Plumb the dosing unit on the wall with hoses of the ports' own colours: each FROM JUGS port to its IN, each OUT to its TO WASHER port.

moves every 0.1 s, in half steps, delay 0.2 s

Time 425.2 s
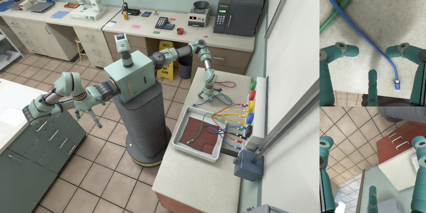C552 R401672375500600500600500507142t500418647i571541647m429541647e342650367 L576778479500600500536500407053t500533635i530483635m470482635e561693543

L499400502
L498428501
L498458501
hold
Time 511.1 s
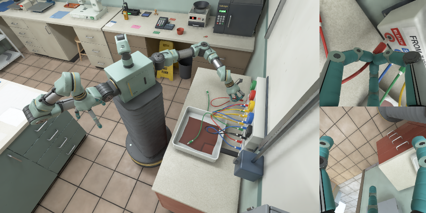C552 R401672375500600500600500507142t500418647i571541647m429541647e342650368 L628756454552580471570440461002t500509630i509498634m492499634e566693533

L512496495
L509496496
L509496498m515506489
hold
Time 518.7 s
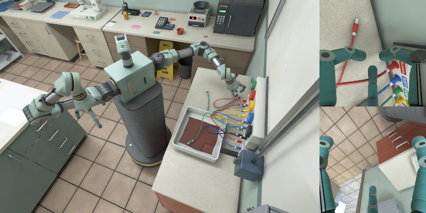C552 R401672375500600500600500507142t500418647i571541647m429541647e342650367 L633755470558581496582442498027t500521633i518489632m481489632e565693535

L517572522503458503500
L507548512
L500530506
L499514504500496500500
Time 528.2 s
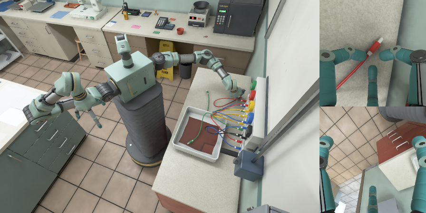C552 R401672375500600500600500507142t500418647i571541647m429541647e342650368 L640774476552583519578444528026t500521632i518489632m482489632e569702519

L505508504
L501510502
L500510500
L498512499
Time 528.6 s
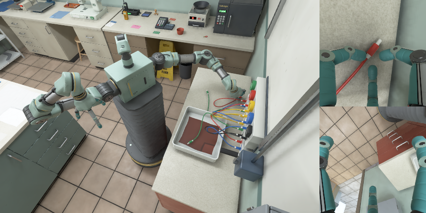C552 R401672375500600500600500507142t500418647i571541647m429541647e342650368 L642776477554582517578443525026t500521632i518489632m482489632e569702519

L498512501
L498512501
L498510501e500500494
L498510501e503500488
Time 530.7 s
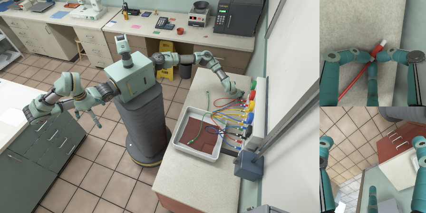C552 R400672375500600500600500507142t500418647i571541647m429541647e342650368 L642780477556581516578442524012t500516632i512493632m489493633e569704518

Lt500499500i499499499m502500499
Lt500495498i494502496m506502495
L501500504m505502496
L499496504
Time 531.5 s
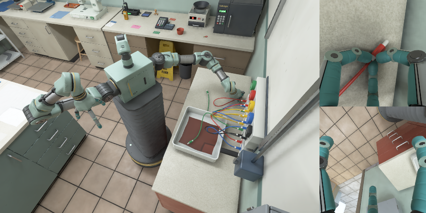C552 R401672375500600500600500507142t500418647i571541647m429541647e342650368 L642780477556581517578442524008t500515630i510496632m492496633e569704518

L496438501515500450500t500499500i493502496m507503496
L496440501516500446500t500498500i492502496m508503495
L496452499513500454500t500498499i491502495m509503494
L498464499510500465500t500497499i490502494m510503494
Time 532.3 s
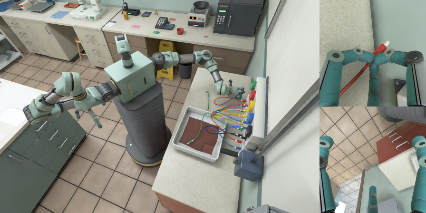C552 R401672375500600500600500507142t500418647i571541647m429541647e342650368 L643766477581553525550415516003t500510629i510498633m491498633e569704521

Lt500497499
Lm514505490
L492492500502502501500t500496499i486504491
L484484499504502501500
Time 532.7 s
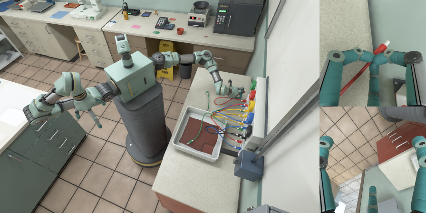C552 R401672375500600500600500507142t500418647i571541647m429541647e342650368 L643765477582551525549414515003t500510629i510498633m492499633e569704521

L466466496511506505500
L445448494518510509500
L422428490527516514500
L403410484534520518500t500496498i486505490m515506489
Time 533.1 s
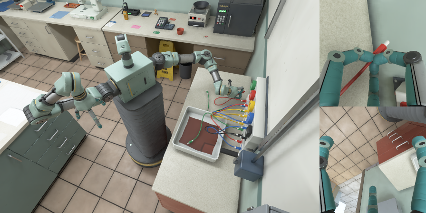C552 R401672375500600500600500507142t500418647i571541647m429541647e342650368 L641764477582551525550414513002t500509630i509498634m492498634e569703522

L389398474544524521500
L382390463550526523500
L382392455550526521500
L390400449549526518500e519452441
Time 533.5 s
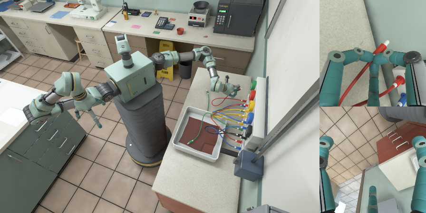C552 R401672375500600500600500507142t500418647i571541647m429541647e342650368 L627752475580555526558419494002t500509630i509498634m492498634e568698526

Re503500497 L398408443547526516500e522428419
L409414434550526515500e519394393
L424420426552526513500e510374372
L453436418555526512500e502386365
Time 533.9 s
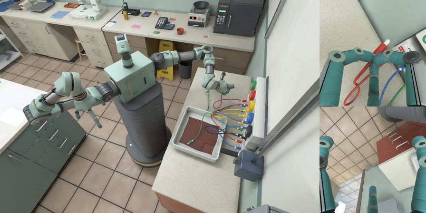C552 R401672375500600500600500507142t500418647i571541647m429541647e342650368 L609736467578556529563431465002t500509630i509498634m492499634e570692519

L489456411554524509500i485505489e495418369
L528484406548522508500t500496498e493466381
L557506406540518505500e495510396
L575520416530514505500t500498499i488503492m513504492
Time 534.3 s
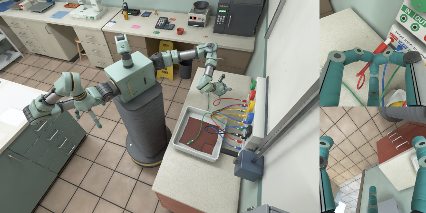C552 R400672375500600500600500507142t500418647i571541647m429541647e342650367 L600725454579552533560450438002t500509630i509498634m492499634e572674499

L578524431520510502500t500497499i487504491m514504491
L568520453t500496498i486505490m515505490
L552516472504504499500i485505489m515506489
L536508485t500495497
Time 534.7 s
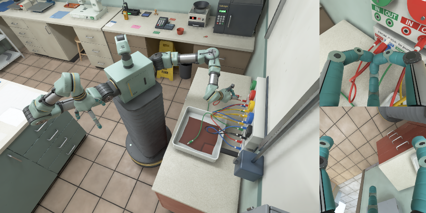C552 R400672375500600500600500507142t500418647i571541647m429541647e342651367 L610727440580547537555465424002t500509630i509498634m492499634e571677485

L521504492500502500500m516506488
L511500497
hold
hold
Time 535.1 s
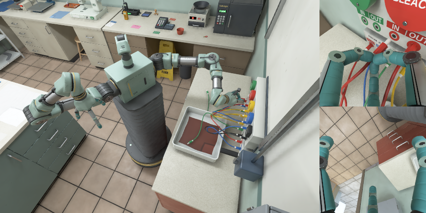C552 R400672375500600500600500507142t500418647i571541647m429541647e342651368 L618729435581546537554467423002t500509630i509498634m492499634e571683482

hold
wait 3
L499498504
hold
hold
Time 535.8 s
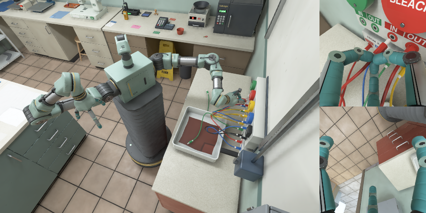C552 R400672375500600500600500507142t500418647i571541647m429541647e342651368 L619730435581547536554467423002t500509630i509498634m492499634e571683482

hold
L501496502502500507500
L504494501504500514500
L506494500505500518500
L506494500507500519500
L504496501504500514500
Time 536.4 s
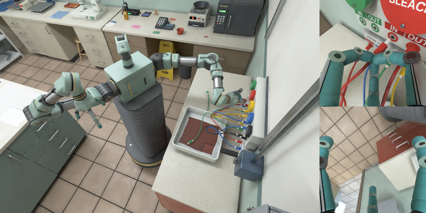C552 R400672375500600500600500507142t500418647i571541647m429541647e342651368 L619730435579549537555470422002t500509630i509498634m492499634e571683482

hold
L499496502
hold
hold
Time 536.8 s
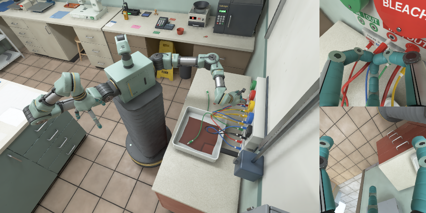C552 R400672375500600500600500507142t500418647i571541647m429541647e342651368 L620729435575554538557476421002t500509630i509498634m492499634e571683482

L502496501
L506498500
L509498498
L511498499
L511496497
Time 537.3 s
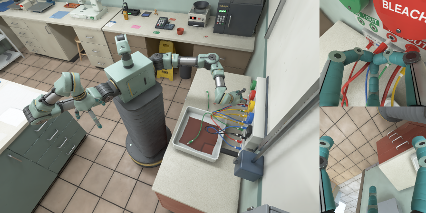C552 R400672375500600500600500507142t500418647i571541647m429541647e342651368 L620729435575554538557476421002t500509630i509498634m492499634e571683481

L509496496
L509496496
L507494496
L507494496
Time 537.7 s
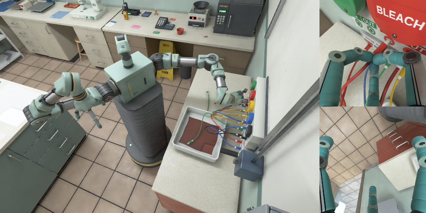C552 R400672375500600500600500507142t500418647i571541647m429541647e342651368 L622729434575554538557476422002t500509630i509498634m492499634e571684481

L507494496
hold
L505496497
hold
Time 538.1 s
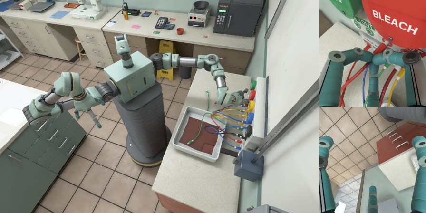C552 R400672375500600500600500507142t500418647i571541647m429541647e342651367 L623729433575554538557477422002t500508630i509498635m492498634e571684480

hold
hold
hold
hold
L506496500498510493500
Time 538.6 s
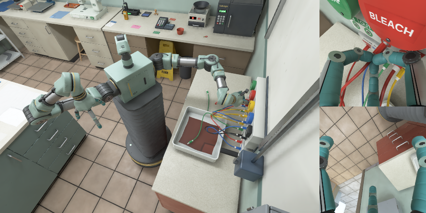C552 R400672375500600500600500507142t500418647i571541647m429541647e342651367 L623729433575554538557477421002t500508630i509498635m492498634e571684479

L513496498495518488500
L520494497494526484500
L524494497493526481500e508508538
L529496494494522484500
L533496493496516486500t500497498
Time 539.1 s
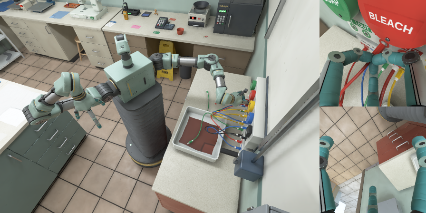C552 R400672375501600500600499508142t500418647i571541647m429541647e342651367 L624729433579552532550473418002t500507630i509496634m492497635e571685483

L533498493
R508498500 L504502501501498502500
hold
Li485510489
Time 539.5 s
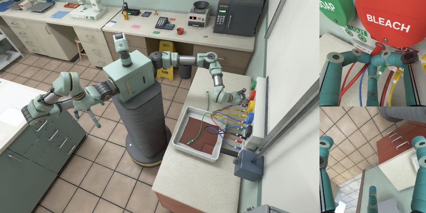C552 R399672375501600500600499507142t500418647i571541647m429541647e342650366 L626729432586547523540468414002t500505629i508494634m490494635e572686487

hold
hold
hold
hold
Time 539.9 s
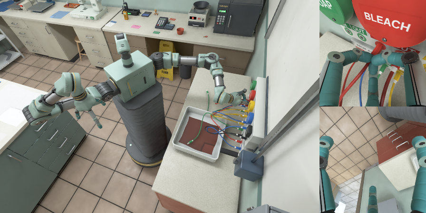C552 R401672375500600500600500507142t500418647i571541647m429541647e342650367 L626729432584548525543470415001t500506629i509496635m491496635e572686486

L495496503i485507488
L489496503
hold
L491496504
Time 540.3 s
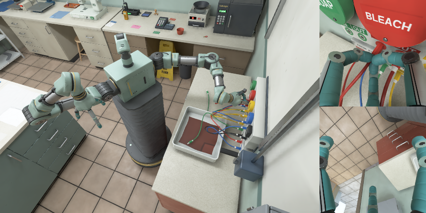C552 R400672375500600500600500507142t500418647i571541647m429541647e342650367 L625729432584548525543470415001t500507630i509497635m491497635e572686486

hold
hold
hold
hold
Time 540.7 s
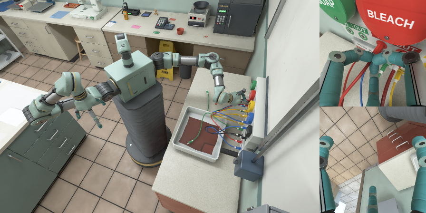C552 R401672375500600500600500507142t500418647i571541647m429541647e342650367 L625729432584548525542470415001t500508630i509498635m492499635e572686487

Lt500495497
L498496501
hold
hold
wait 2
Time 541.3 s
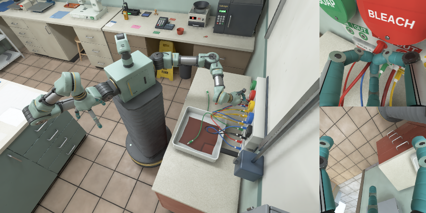C552 R401672375500600500600500507142t500418647i571541647m429541647e342650367 L625729432584548525542470415001t500508630i509498635m492499635e572686487

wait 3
Lt500496497
L496496501t500500499i491502492m510502492
L494496500t500508501i502496496m498496496
Lt500512502i509492498m491491498
L493496502i510491499m490490498
hold
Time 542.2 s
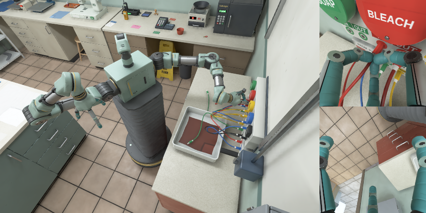C552 R401672375500600500600500507142t500418647i571541647m429541647e342650367 L625729432584548525542470415006t500513631i510497632m490498633e572686487

Li503497500m496497500
hold
hold
hold
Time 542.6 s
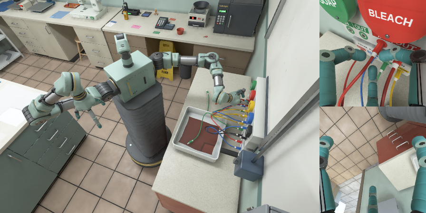C552 R400672375500600500600500507142t500418647i571541647m429541647e342650367 L624729432584548525542470415026t500520632i518489632m482489632e572686487

L502498501
hold
hold
L498496501
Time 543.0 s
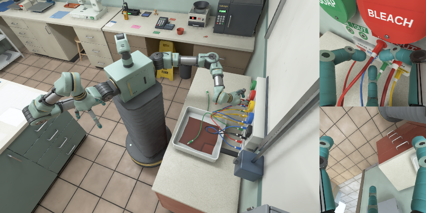C552 R401672375500600500600500507142t500418647i571541647m429541647e342650367 L624729432584548525542470415026t500521632i518489632m482489632e572686487

L494492500
L486486498
L478476496
L470466497
L461456499
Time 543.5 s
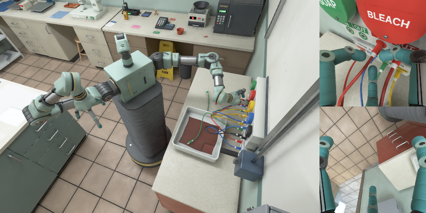C552 R401672375500600500600500507142t500418647i571541647m429541647e342650367 L624728432584548525542470415026t500521632i518489632m482489632e572685487

L450446500
L444440500
L449444502
L460456503
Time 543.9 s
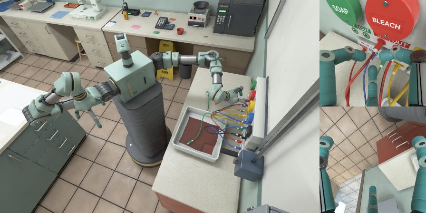C552 R401672375500600500600500507142t500418647i571541647m429541647e342650367 L617722431584548524542470415026t500521632i518489632m482489632e572682486

L476472503
L487486502
hold
hold
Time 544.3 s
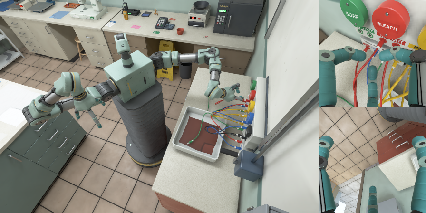C552 R400672375500600500600500507142t500418647i571541647m429541647e342650367 L611715431584548525542470415026t500521632i518489632m482489632e571675486

hold
L499498504498498499500
L495504511494494500500
L489512522487486502500
L481520542474474503500
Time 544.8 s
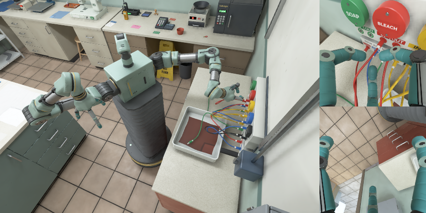C552 R401672375500600500600500507142t500418647i571541647m429541647e342650367 L611715431584548525543469415026t500521632i518489632m482489632e571675485

L473526563462458503500
L461528589449442504500
L454526607441428503500
L445528624437416502500
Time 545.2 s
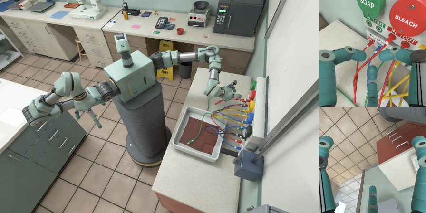C552 R401672375500600500600500507142t500418647i571541647m429541647e342650367 L608719438579553530555458428026t500521632i518489632m482489632e571673488

L442532633435408500500
L438538640440402497500
L438544642445400494500
L441550639452398492500
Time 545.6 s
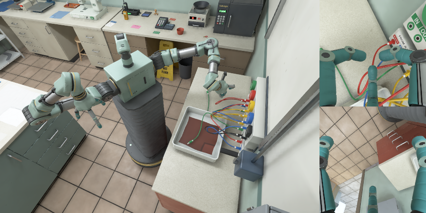C552 R400672375500600500600500507142t500418647i571541647m429541647e342650367 L599724457563566541577441476026t500521632i518489632m482489632e570666498

L446558628457396491500e491524593
L454574607464396489500e496550576
L462592587470396487500e501570561
L472614567477394485500e506582531
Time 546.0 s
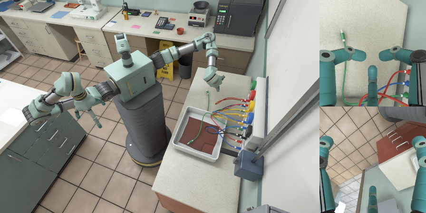C552 R401672375500600500600500507142t500418647i571541647m429541647e342650367 L589733479540577550571440536026t500521632i518489632m482489632e569665514

L480630555484396483500e507582512
L485634544489402482500e508580502
L487628536494416486500
L490606526495436488500
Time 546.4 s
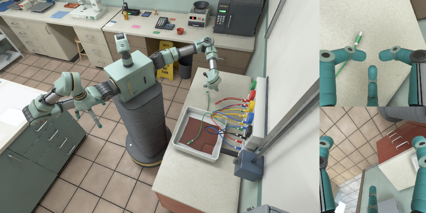C552 R401672375500600500600500507142t500418647i571541647m429541647e342650367 L584751490515581556533442575026t500521632i518489632m482489632e569677522

L492584519496456491500
L495556509497474495500
R496498501 L496534505499486498500
L498516501
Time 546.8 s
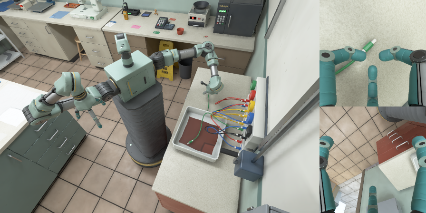C552 R401672375500600500600500507142t500418647i571541647m429541647e342650367 L582769494500582557501443582026t500521632i518489632m482489632e570686521

hold
hold
hold
hold
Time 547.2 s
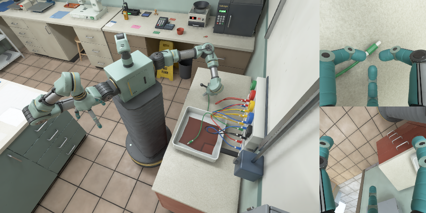C552 R401672375500600500600500507142t500418647i571541647m429541647e342650367 L582772494498582557497443582026t500521632i518489632m482489632e570688520

hold
L498500501
L498504501
L498508501
L499510504500502500500
L499510504
L499510504
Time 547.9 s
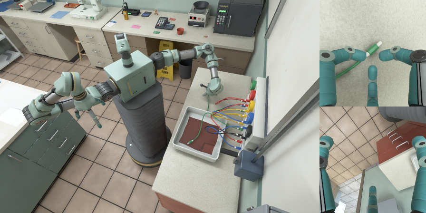C552 R401672375500600500600500507142t500418647i571541647m429541647e342650367 L582773494498582557498443582026t500521632i518489632m482489632e570689520

L497512503
L497512503
L499512504501502498500
L499510502
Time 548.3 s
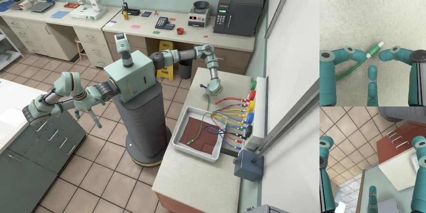C552 R401672375500600500600500507142t500418647i571541647m429541647e342650367 L582776494498582557498443582026t500521632i518489632m482489632e570690519

L499512502
L498512501500500500500
L498512501
L498512501
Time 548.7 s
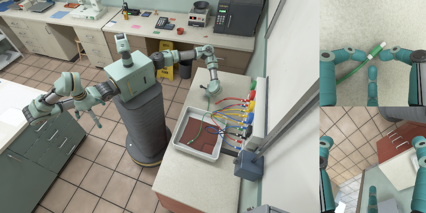C552 R401672375500600500600500507142t500418647i571541647m429541647e342650367 L582778494499582557498443582026t500521632i518489632m482489632e570691519

L499512502
L499510502
L498508501
L498496501i500499501m500500501
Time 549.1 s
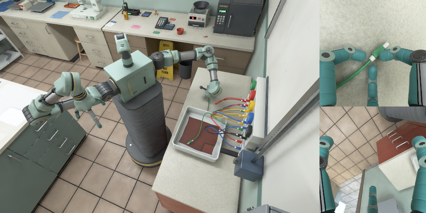C552 R401672375500600500600500507142t500418647i571541647m429541647e342650367 L582780494499582557498443582026t500521632i518490632m482490632e571692518

L499496504
Lm501498501
hold
Li500499501
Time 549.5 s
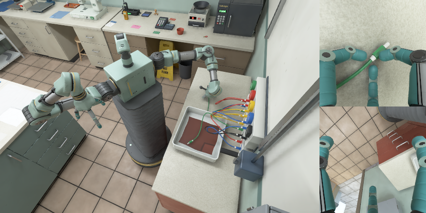C552 R400672375500600500600500507142t500418647i571541647m429541647e342650367 L582780494499582557498443582026t500521632i518490632m481490633e570692518

hold
Lt500495500i495502500m504503500
L498502501i495503500
L498504501m504503500
L498504501t500496500i495503500m505503500
Lt500501500i495502500m505502500
